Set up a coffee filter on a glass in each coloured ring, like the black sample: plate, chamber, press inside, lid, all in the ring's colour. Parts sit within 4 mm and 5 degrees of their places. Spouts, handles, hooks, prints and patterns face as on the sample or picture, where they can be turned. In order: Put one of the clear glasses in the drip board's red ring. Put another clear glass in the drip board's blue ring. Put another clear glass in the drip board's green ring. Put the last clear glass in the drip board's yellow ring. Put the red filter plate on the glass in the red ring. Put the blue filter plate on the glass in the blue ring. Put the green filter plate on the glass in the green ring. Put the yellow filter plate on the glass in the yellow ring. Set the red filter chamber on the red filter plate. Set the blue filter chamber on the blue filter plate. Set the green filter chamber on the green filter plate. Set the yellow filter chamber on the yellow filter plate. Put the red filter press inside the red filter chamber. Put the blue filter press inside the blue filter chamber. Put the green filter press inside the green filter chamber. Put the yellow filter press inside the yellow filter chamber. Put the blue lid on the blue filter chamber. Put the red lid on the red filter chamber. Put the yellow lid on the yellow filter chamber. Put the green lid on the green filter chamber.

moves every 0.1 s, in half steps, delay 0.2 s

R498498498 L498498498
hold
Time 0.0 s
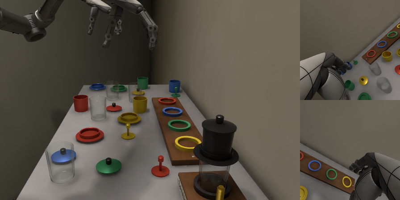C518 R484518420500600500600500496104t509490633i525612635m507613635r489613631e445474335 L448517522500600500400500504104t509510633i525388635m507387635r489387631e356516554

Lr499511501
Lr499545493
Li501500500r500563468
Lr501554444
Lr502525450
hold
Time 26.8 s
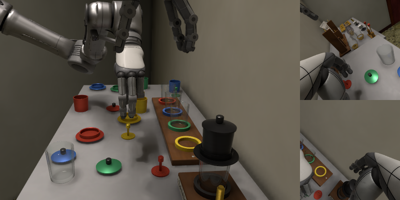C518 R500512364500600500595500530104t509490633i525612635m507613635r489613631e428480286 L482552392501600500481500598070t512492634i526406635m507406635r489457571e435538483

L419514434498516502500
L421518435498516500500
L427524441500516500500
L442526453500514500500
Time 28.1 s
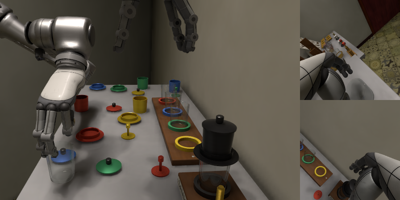C518 R500512364500600500595500530104t509490633i525612635m507613635r489613631e428480286 L452561366500600500504500600070t512492634i526406635m507406635r489457571e432547468

L496532504500502500500t501495500i500505500m500505500e486520501
L498526502t501496500i500505500m500505500
L498516502500500500500t501496500i500505500m500505500
L498508502t501496500i500505500m500505500
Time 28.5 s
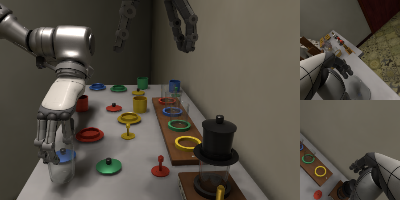C518 R500512364500600500595500530104t509490633i525612635m507613635r489613631e428480286 L451568367500600500505500600058t513486634i526413635m507412635r489457571e429551468

Lt501496500i500505500m500505500
Lt500501500i500501500m500501500
Lt500496500i499501500m500502499r500500499
Lt501490499i499503500m499504499r500500497
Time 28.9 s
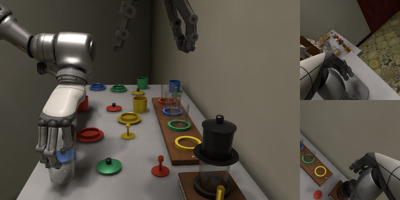C518 R499511364500600500595500530104t509490633i525612635m507613635r489613631e428480286 L451570367500600500505500600051t513485634i526418635m507417636r489457571e429551468

Lt501485498i499505499m499505498
Lt501487498i500506499r500500497
Lt501486498i500508499m500507498r500500497
Lt500487498r500500497
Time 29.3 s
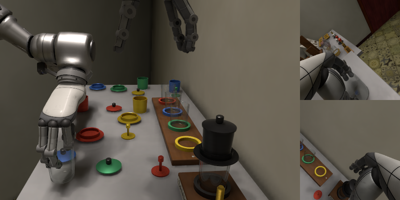C518 R500512364500600500595500530104t509490633i525612635m507613635r489613631e428480286 L451570367500600500505500600049t513482634i526417635m506417635r489457568e429551468

L498494502t500487498m500507499r500499497
L498490502t500487498i499507499r500499497
L502478504500498500500t500487498r500499497
L512466507500494500500t500487499r500499497
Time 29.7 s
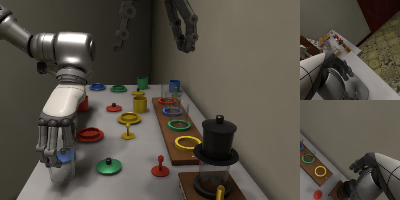C518 R500512364500600500595500530104t509490633i525612635m507613635r489613631e428480286 L452569367500600500505500600048t513482634i526418635m507418635r489456564e429551468

L533458515500490500500t500487499
L559456527500486500500t500487498r500499498
L578462537500484500500t500486498r500499499
L588470540500482500500t500486498r500498499
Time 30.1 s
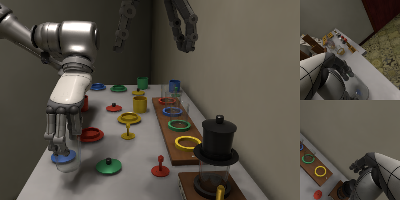C518 R499511364500600500595500530104t509490633i525612635m507613635r489613631e428480286 L459561370500600500498500600048t513483634i526418635m507418635r489455561e433546470

L592476540500480500500t500486498
L592482540500482498500t500486498
L592486542500482498500t500486498
L592488542500482498500t500487498
